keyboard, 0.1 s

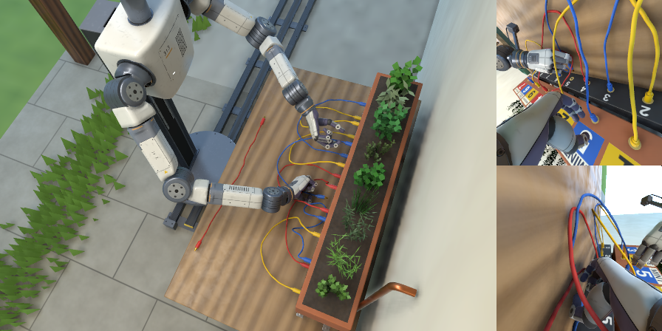R 101 1418 538, 71 68 -17, 24 -1 97, 13, tips 17 28 107, 17 70 107, 6 44 74, -10 40 66, -21 39 58. L 196 1253 692, 95 16 -28, 32 -55 77, 27, tips 15 -26 124, 24 -68 125, 6 -68 125, -10 -40 66, -21 -39 59. Base. Camera 1422, -9 90 42, 99 10 0

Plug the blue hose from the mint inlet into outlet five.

R> x1 index 0 -1 0
